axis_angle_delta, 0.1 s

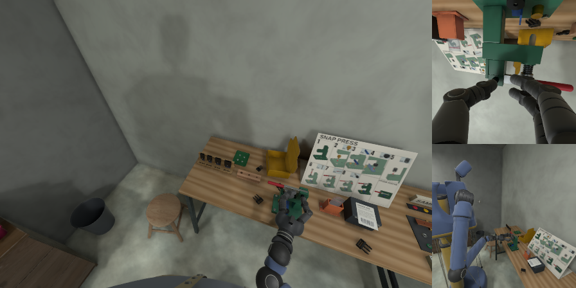R 563 -280 168, 93 -36 0, 36 93 -2, 24, tips 0 -25 177, 15 21 178, -15 21 178. Base. Camera 126 11 879, 70 15 -70, 20 -98 0

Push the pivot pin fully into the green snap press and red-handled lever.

position: 0.5 0.1 0.0; rotation: 0.13 0.00 0.99 1.5; gripper: 5.1; thumb: 0.0 -1.6 0.0; index: 0.0 1.9 0.0; middle: 0.0 1.9 0.0
base: 0.0 0.0 0.0
